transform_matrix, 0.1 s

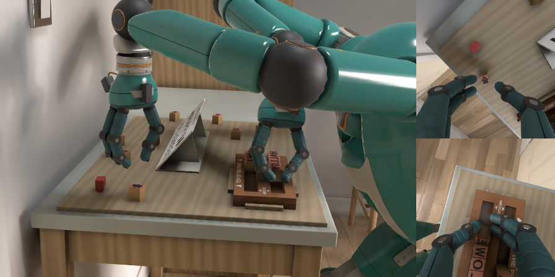R 344 184 51, 8 35 -93, 99 10 12, 14, tips 0 -16 145, 12 15 147, -12 15 147. L 605 197 89, 0 0 -100, -78 -63 0, 31, tips 0 25 146, 12 -23 146, -12 -23 146. Base. Camera 559 1097 382, -9 -96 -28, -100 8 3
right matrix: -0.132 0.988 0.079 0.344 0.930 0.096 0.355 0.184 0.343 0.121 -0.932 0.051; gripper: 0.014; thumb: 0.000 -0.016 0.145; index: 0.012 0.015 0.147; middle: -0.012 0.015 0.147
left matrix: 0.629 -0.777 0.004 0.605 -0.777 -0.629 0.002 0.197 0.001 -0.005 -1.000 0.089; gripper: 0.031; thumb: 0.000 0.025 0.146; index: 0.012 -0.023 0.146; middle: -0.012 -0.023 0.146
base: 0.000 0.000 0.000

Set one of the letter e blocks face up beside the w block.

right matrix: -0.132 0.986 0.102 0.343 0.894 0.074 0.443 0.182 0.429 0.150 -0.891 0.051
left matrix: 0.629 -0.777 0.005 0.605 -0.777 -0.629 0.002 0.197 0.001 -0.005 -1.000 0.089; gripper: 0.032
